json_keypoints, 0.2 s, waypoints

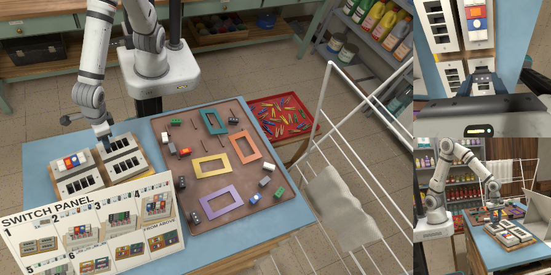R 440 -258 962, -1 0 -100, -98 -18 1, 44. Base. Camera 1052 -190 1779, -51 28 -81, 35 93 10
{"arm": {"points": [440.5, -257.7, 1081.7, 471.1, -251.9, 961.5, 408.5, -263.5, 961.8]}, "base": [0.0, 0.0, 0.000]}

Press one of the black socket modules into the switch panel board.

{"arm": {"points": [440.3, -257.5, 1081.8, 466.9, -253.0, 961.8, 412.9, -262.3, 961.9]}, "base": [-0.2, 0.0, 0.000]}
